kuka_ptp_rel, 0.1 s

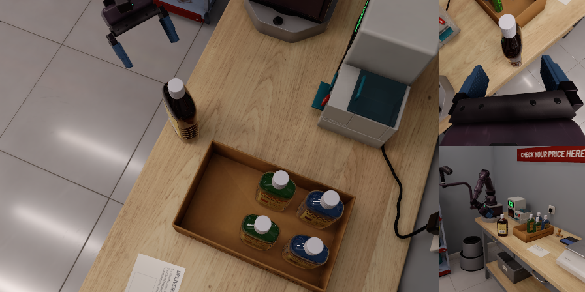R joints 36 41 -13 99 62 75 38, 377 -188 202, 42 66 -62, 85 -53 1, 94. Camera 750 132 897, -32 -15 -94, -40 92 -1

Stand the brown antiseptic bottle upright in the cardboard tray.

PTP_REL {A1 -0.17, A2 0.05, A3 0.17, A4 0.44, A5 0.45, A6 -0.56, A7 -0.20}
